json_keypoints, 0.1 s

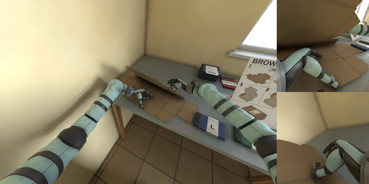R 675 -217 50, 11 91 -39, 99 -12 0, 23, tips 18 12 90, 14 59 91, 5 36 63. L 585 -85 7, -51 -57 -64, -72 69 -4, 63, tips 18 12 103, 13 -91 103, 5 -37 62. Base. Head -3 30. Camera 217 -4 456, 71 -4 -70, -5 -100 1
{"right": {"points": [662.4, -327.0, 97.3, 653.6, -214.8, 50.3, 696.6, -219.8, 50.2], "thumb": [18.3, 11.8, 90.2], "index": [14.1, 59.0, 91.3], "middle": [5.2, 36.5, 62.8]}, "left": {"points": [646.5, -16.5, 83.4, 554.9, -56.5, 5.0, 614.9, -114.0, 8.4], "thumb": [17.6, 12.0, 102.9], "index": [13.1, -90.8, 103.1], "middle": [4.8, -36.9, 62.4]}, "base": [0.0, 0.0, 0.000], "head": [-0.052, 0.520]}

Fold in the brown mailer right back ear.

{"right": {"points": [660.3, -325.2, 91.4, 651.5, -213.0, 44.4, 695.0, -218.1, 44.4], "thumb": [18.1, 10.4, 89.2], "index": [13.4, 58.9, 91.5], "middle": [5.2, 36.5, 62.9]}, "left": {"points": [644.5, -18.0, 72.5, 559.7, -63.8, -6.8, 609.1, -111.3, -2.4], "thumb": [-6.4, -11.0, 103.9], "index": [12.1, -90.1, 101.9], "middle": [4.8, -36.1, 63.2]}, "base": [-0.2, -0.1, 0.000], "head": [-0.055, 0.520]}
